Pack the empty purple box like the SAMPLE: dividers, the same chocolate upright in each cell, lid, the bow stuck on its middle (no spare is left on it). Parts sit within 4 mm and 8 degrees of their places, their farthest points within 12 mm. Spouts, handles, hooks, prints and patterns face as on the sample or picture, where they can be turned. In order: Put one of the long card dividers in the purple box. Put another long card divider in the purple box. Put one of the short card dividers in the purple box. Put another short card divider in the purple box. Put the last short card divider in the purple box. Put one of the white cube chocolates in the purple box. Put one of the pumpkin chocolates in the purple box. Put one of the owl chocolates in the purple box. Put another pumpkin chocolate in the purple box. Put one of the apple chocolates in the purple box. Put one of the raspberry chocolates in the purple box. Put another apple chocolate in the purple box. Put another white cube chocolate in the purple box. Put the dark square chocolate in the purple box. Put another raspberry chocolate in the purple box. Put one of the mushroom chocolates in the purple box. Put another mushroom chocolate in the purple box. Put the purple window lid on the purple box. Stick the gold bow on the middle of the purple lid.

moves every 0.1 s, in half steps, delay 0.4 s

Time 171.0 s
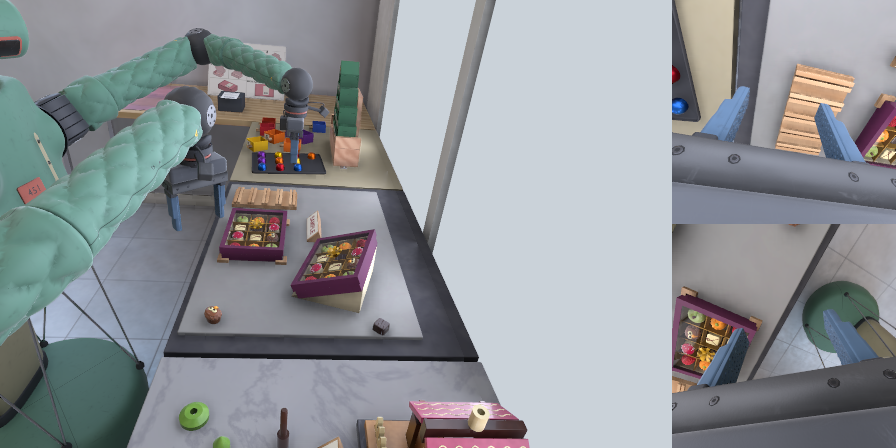C530 R443610428500600500427500431080e412578308 L480621550500600500505500400070e387559636

hold
hold
hold
hold
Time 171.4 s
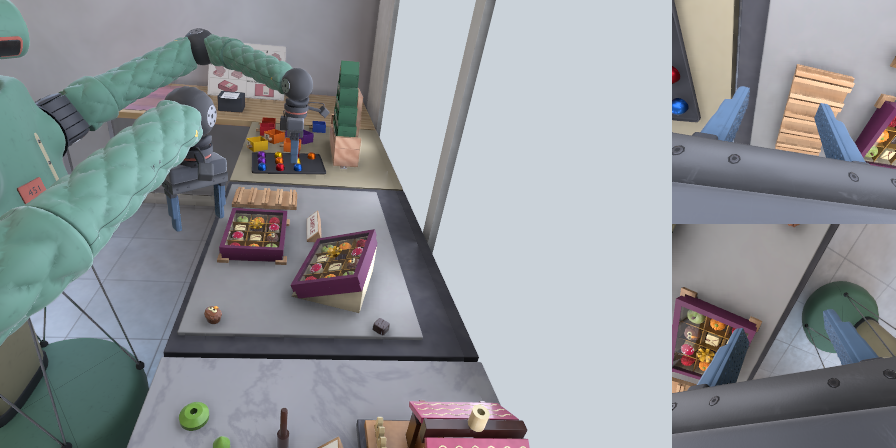C530 R443611428500600500427500432080e412578308 L480621550500600500505500400070e387559636

hold
hold
hold
hold
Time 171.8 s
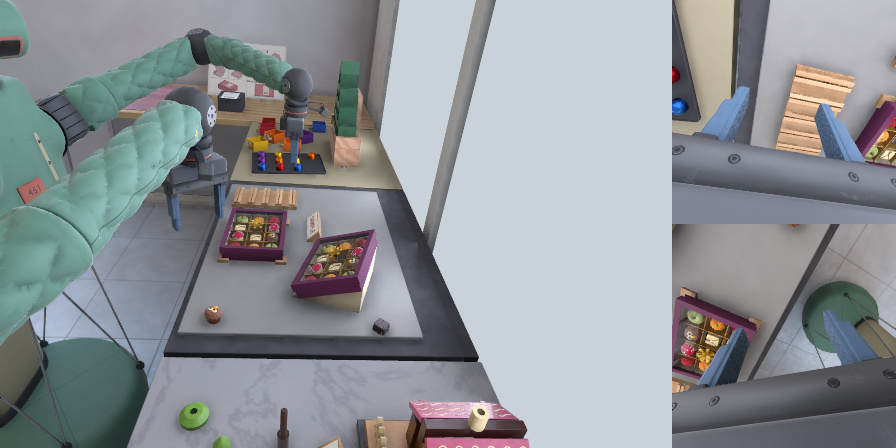C530 R443611428500600500427500432080e412578308 L480621550500600500505500400070e387559636

done
